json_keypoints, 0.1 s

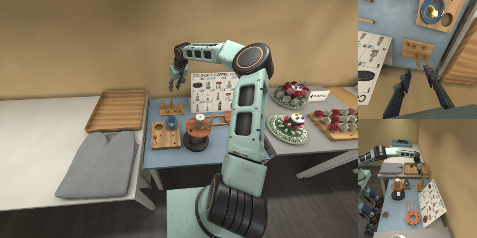R 712 104 242, 30 16 -94, -46 89 0, 42. Base. Camera -3 129 763, 64 -5 -76, -8 -100 0
{"arm": {"points": [676.9, 85.1, 355.4, 726.7, 76.3, 242.3, 698.1, 131.1, 242.3]}, "base": [0.0, 0.0, 0.000]}

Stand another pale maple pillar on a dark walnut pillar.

{"arm": {"points": [713.8, 105.8, 328.4, 765.0, 96.8, 216.0, 736.6, 151.7, 215.6]}, "base": [0.0, -0.2, 0.000]}
